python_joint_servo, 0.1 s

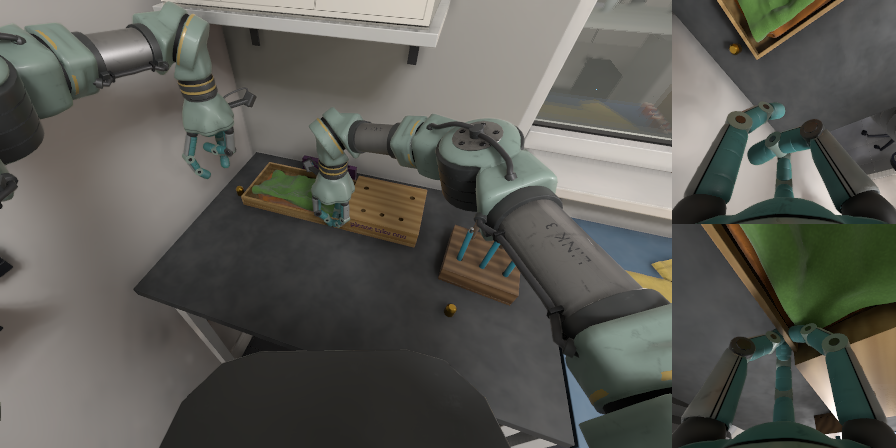R joints 89 -1 -112 50 -101 87 -77, 609 1 29, -1 1 -100, 18 -98 -1, 0, tips 0 -5 147, 11 7 146, -5 2 143. L joints 106 25 -113 58 -101 101 -112, 635 233 180, 0 0 -100, -34 -94 0, 35, tips 0 -28 102, 7 -4 147, -36 -20 146. Torso joints 291. Base. Head -1 47. Camera 107 1 565, 67 -1 -74, -1 -100 0
right.servo_j([1.561, -0.014, -1.948, 0.864, -1.763, 1.518, -1.350])
right.gripper.move(0.000)
right.move_thumb(0.000, -0.005, 0.147)
right.move_index(0.011, 0.007, 0.146)
right.move_middle(-0.005, 0.002, 0.143)
left.servo_j([1.843, 0.428, -1.971, 1.009, -1.758, 1.771, -1.953])
left.gripper.move(0.035)
left.move_thumb(0.000, -0.028, 0.102)
left.move_index(0.007, -0.004, 0.147)
left.move_middle(-0.036, -0.020, 0.146)
torso.move(0.291)
base.move(0.000, 0.000, 0.000)
head.move(-0.013, 0.824)

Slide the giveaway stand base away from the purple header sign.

right.servo_j([1.563, -0.012, -1.949, 0.862, -1.764, 1.519, -1.350])
right.gripper.move(0.044)
right.move_thumb(0.000, 0.029, 0.121)
right.move_index(-0.027, -0.016, 0.110)
right.move_middle(0.026, -0.015, 0.113)
left.move_middle(-0.036, -0.021, 0.147)
